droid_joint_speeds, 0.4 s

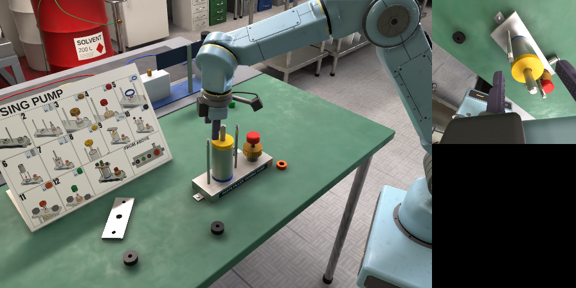R joints -10 30 16 83 -29 77 -38, 581 192 199, 4 3 -100, 68 -74 0, 64. Torso joints 515. Base. Camera 241 816 693, 38 -71 -59, -88 -48 0

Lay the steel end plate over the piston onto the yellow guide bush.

[-0.22, 0.42, 0.03, -0.46, 0.07, -0.52, 0.61, 0.18, 0.001, 0.000, 0.000, 0.000]
